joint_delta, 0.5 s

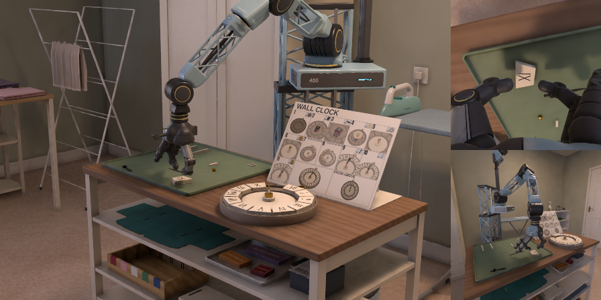R joints 32 63 -29 83 35 44 80, 543 -588 50, -4 0 -100, -90 -44 3, 45, tips 0 -35 158, 30 125 157, 0 33 160, -30 125 157. Torso joints 621. Base. Camera 2711 -592 708, -96 7 -26, 7 100 0

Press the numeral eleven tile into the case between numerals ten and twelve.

R500503500500500496499499t500500500i500499500m500500500r500500501 B500500500
